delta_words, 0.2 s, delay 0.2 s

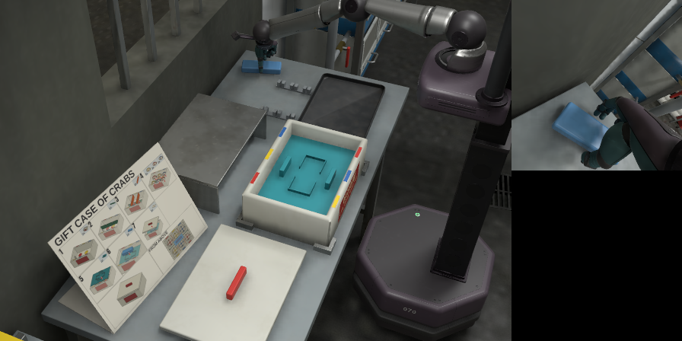R 24 1398 2078, 0 100 0, 9 0 100, 68, tips 15 5 125, 24 88 125, 7 89 125, -10 40 66, -21 39 60. Base. Camera 1429, 0 69 73, 100 0 0

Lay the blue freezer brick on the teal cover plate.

R down 11 tipaway 0 open 1t500500500i500499501m500499501r500500500l500500500 B500500500
